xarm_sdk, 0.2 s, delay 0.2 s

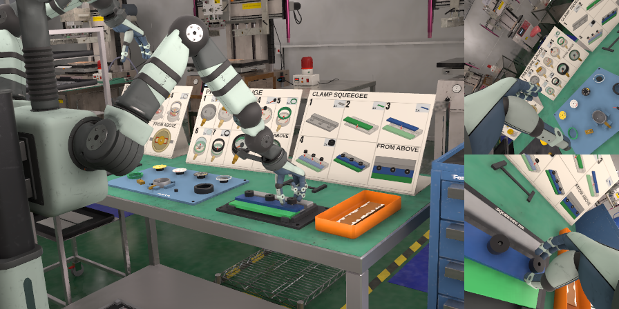R 483 -378 849, -1 0 -100, 95 -31 0, 34, tips 12 16 104, 20 62 105, 5 63 105, -9 34 55. L 442 123 1218, 0 0 -100, -100 0 0, 81, tips 13 10 103, 18 -89 104, 3 -89 105, -11 -90 102. Base. Camera -610 -1126 1298, 74 63 -24, 64 -77 -6
right.set_servo_cartesian([482.9, -378.3, 849.5, -179.8, 0.2, 72.2])
right.set_gripper_position(354)
right.move_thumb(12.3, 16.3, 104.4)
right.move_index(19.8, 62.3, 105.4)
right.move_middle(5.4, 62.8, 105.3)
right.move_ring(-8.8, 33.9, 55.0)
left.set_servo_cartesian([442.0, 123.2, 1218.2, 179.9, 0.0, -90.0])
left.set_gripper_position(850)
left.move_thumb(12.6, 10.3, 103.3)
left.move_index(17.7, -89.0, 104.3)
left.move_middle(3.4, -89.5, 105.3)
left.move_ring(-10.6, -90.1, 102.1)
base.move(0.0, 0.0, 0.0)

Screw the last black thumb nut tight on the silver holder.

right.set_servo_cartesian([481.8, -381.0, 849.3, -179.8, 0.2, 123.2])
right.set_gripper_position(358)
right.move_thumb(12.5, 16.3, 104.4)
right.move_index(19.8, 62.2, 105.4)
right.move_middle(5.4, 62.7, 105.4)
right.move_ring(-8.8, 33.9, 55.1)
left.set_servo_cartesian([442.0, 122.6, 1218.3, 180.0, 0.0, -90.0])
base.move(-0.1, 0.0, 0.0)
